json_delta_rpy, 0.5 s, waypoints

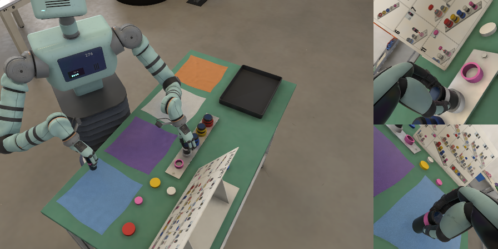R 430 -129 96, 0 0 -100, 90 43 0, 22, tips 11 22 104, 17 56 105, 3 56 105. L 543 256 65, 1 0 -100, -96 -28 -1, 26, tips 13 -19 104, 17 -58 105, 3 -59 105. Base. Camera 1206 -125 1103, -56 33 -76, 50 87 0

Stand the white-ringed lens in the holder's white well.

{"right": {"position": {"x": 0.1, "y": 0.1, "z": 0.1}, "grip": 0.09, "thumb": {"thumb_x": 4.0, "thumb_y": 27.0, "thumb_z": -10.0}, "index": {"index_x": -0.5, "index_y": -19.6, "index_z": -7.8}, "middle": {"middle_x": 0.8, "middle_y": -8.1, "middle_z": -2.9}}, "left": {"position": {"x": 0.3, "y": 0.4, "z": -10.1}, "rotation": {"roll": 0.0, "pitch": -0.1, "yaw": 0.0}, "grip": 0.15, "thumb": {"thumb_x": 2.5, "thumb_y": -28.0, "thumb_z": -10.0}, "index": {"index_x": -0.3, "index_y": 18.9, "index_z": -6.7}, "middle": {"middle_x": 0.5, "middle_y": 8.1, "middle_z": -2.9}}}
